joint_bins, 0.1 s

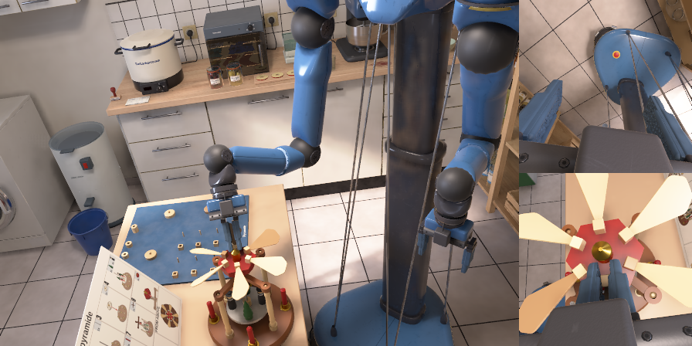R joints 9 5 115 33 -96 -48, 531 -166 253, 42 49 -77, 76 -65 0, 12. L joints 8 -34 143 0 -108 -8, 220 235 175, 0 0 -100, 0 -100 0, 94. Torso joints 830. Base. Camera 1005 470 1008, -56 -60 -57, -65 75 -14

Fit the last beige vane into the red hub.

128 128 129 128 128 130 0 128 128 128 128 128 128 255 128 128 128 128
